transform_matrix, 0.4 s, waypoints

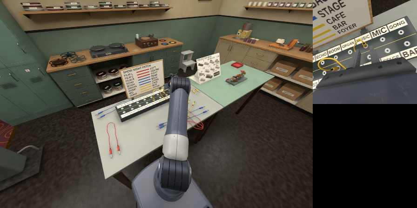R 685 -419 130, 63 -7 -77, -11 -99 0, 29. Base. Head -31 45. Camera 11 109 762, 60 -37 -71, -52 -85 0
matrix: 0.766 -0.108 0.634 0.685 -0.082 -0.994 -0.070 -0.419 0.638 0.001 -0.770 0.130; gripper: 0.029
base: 0.000 0.000 0.000
head: -0.549 0.787

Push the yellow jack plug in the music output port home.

matrix: 0.767 -0.108 0.632 0.686 -0.083 -0.994 -0.068 -0.418 0.636 0.000 -0.772 0.125
